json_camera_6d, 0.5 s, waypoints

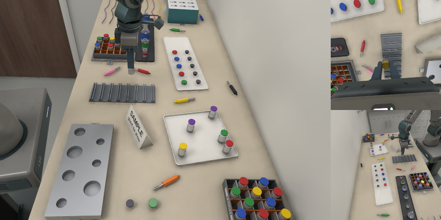R -115 -160 791, -7 69 72, 5 72 -69, 20. Camera 587, 7 -69 -72
{"arm": {"position": [-0.115, -0.160, 0.791], "rotation": [0.996, 0.012, 0.089, 0.053, 0.722, -0.690], "gripper": 0.020}}

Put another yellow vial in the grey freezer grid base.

{"arm": {"position": [-0.233, -0.281, 0.901], "rotation": [0.996, 0.013, 0.091, 0.053, 0.725, -0.687], "gripper": 0.016}}
